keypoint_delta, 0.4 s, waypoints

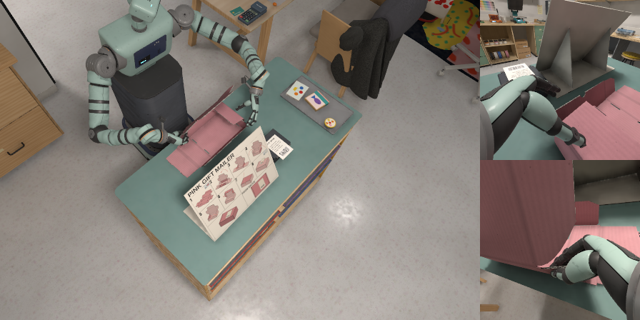R -188 1361 834, 39 51 77, 72 35 -60, 0, tips 10 34 104, 18 40 104, 5 49 105. L 80 1304 899, -65 68 -34, -51 -6 86, 81, tips 13 9 104, 18 -88 105, 3 -88 105. Base. Camera 2239, 5 89 46, 100 -5 0

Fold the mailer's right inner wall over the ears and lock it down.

R500500500497499502503503497t517536476i498485492m499483489 L485522483491488483505497493t500500500i500500500m500500500 B500500500
